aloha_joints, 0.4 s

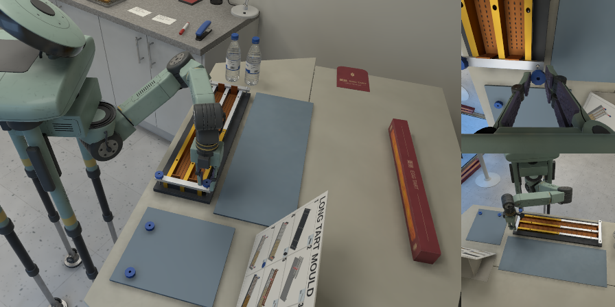R joints -39 116 67 112 57 99 -159, 580 -169 98, 0 0 -100, 98 -20 0, 26. Torso joints 605. Base. Camera 598 -910 933, 5 72 -69, 100 -1 5
[-0.681, 2.021, 1.177, 1.949, 0.999, 1.728, -2.775, 0.21, 0.605, 0.000, 0.000, 0.000]

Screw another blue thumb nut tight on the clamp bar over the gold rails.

[-0.686, 2.021, 1.178, 1.953, 0.997, 1.731, -2.774, 0.00, 0.605, 0.000, 0.000, 0.000]
